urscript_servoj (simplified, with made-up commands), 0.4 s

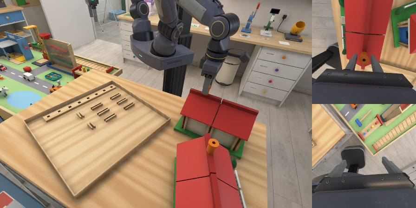R joints -9 6 -4 111 -21 67 14, 374 -242 1049, 0 0 -100, 0 -100 0, 110. L joints 21 34 -82 86 38 69 17, 170 648 982, -1 0 -100, 86 51 0, 41. Torso joints 527. Base. Camera 620 1011 1345, -40 -65 -65, -87 49 4
right: servoj([-0.1513, 0.1029, -0.0685, 1.9300, -0.3724, 1.1667, 0.2410])
right: rq_move(0)
left: servoj([0.3716, 0.6012, -1.4332, 1.4994, 0.6679, 1.2044, 0.3037])
left: rq_move(160)
set_torso([0.527])
set_base([0.000, 0.000, 0.0000])

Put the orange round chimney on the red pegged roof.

right: servoj([-0.1519, 0.1009, -0.0680, 1.9292, -0.3721, 1.1693, 0.2410])
left: servoj([0.3118, 0.5590, -1.4943, 1.4720, 0.6231, 1.2568, 0.3320])
left: rq_move(92)
set_torso([0.526])
set_base([0.000, 0.000, 0.0004])
